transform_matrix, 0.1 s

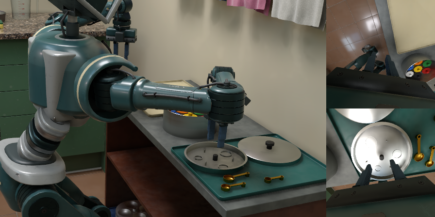R 413 -238 835, 0 0 -100, -11 -99 0, 52. L 340 296 970, 1 0 -100, 79 -61 1, 27. Base. Camera -472 -1311 1441, 50 79 -35, 85 -52 6
right matrix: 0.994 -0.110 -0.003 0.413 -0.110 -0.994 -0.001 -0.238 -0.003 0.002 -1.000 0.835; gripper: 0.052
left matrix: 0.615 0.789 0.009 0.340 0.789 -0.615 0.000 0.296 0.005 0.007 -1.000 0.970; gripper: 0.027
base: 0.000 0.000 0.000

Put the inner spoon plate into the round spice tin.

right matrix: 0.994 -0.112 -0.001 0.412 -0.112 -0.994 0.004 -0.235 -0.001 -0.003 -1.000 0.823; gripper: 0.030
